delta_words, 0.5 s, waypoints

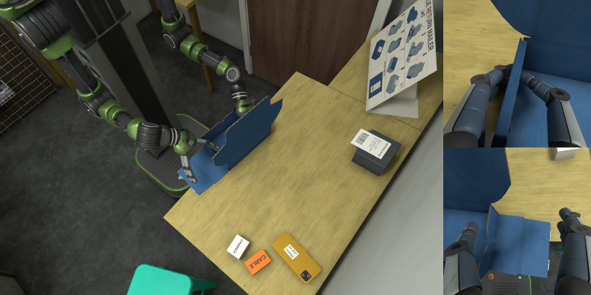R -200 989 515, 52 77 -38, -59 0 -81, 126, tips 0 -75 145, 12 74 147, -12 74 147. L 26 1067 706, 63 61 -49, -63 4 -77, 4, tips 0 11 144, 12 -9 148, -12 -11 144. Base. Camera 1913, -12 86 50, 99 14 0

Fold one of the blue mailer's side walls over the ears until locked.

R right 0t500499500i500499500m500500499 L right 4 down 2 away 4 ccw 6 close 4t500492497i500516492m500506497
